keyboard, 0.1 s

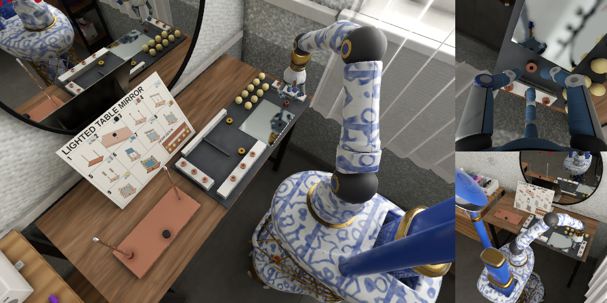R 272 825 779, 0 100 0, -78 0 62, 38, tips 0 -27 147, 23 13 147, -23 13 147. Base. Camera 905, 0 86 51, 100 0 0

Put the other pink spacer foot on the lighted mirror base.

> a1 f13 s1 x1
